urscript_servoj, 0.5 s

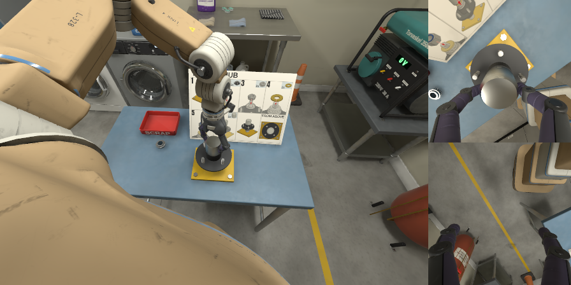R joints -12 131 18 117 -69 35 45, 298 -434 335, 0 0 -100, 0 100 0, 126, tips 0 -74 146, 0 74 147. L joints 109 30 -125 114 -61 5 -107, 347 241 151, 0 0 -100, -14 -99 0, 50, tips 0 33 145, 0 -34 146. Torso joints 567. Base. Head 36 54. Camera 75 42 629, 48 34 -81, 58 -81 0
servoj([-0.2166, 2.2905, 0.3090, 2.0506, -1.2107, 0.6137, 0.7929]) # right
rq_move(0) # right
set_thumb([0.000, -0.074, 0.146]) # right
set_index([0.000, 0.074, 0.147]) # right
servoj([1.9029, 0.5204, -2.1733, 1.9981, -1.0668, 0.0837, -1.8701]) # left
rq_move(154) # left
set_thumb([0.000, 0.033, 0.145]) # left
set_index([0.000, -0.034, 0.146]) # left
set_torso([0.567])
set_base([0.000, 0.000, 0.0000])
set_head([0.6215, 0.9428])

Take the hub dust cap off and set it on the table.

servoj([1.9726, 0.5373, -2.1414, 2.0280, -1.1071, 0.1499, -1.8567]) # left
rq_move(184) # left
set_thumb([0.000, -0.009, 0.126]) # left
set_index([0.000, 0.023, 0.113]) # left
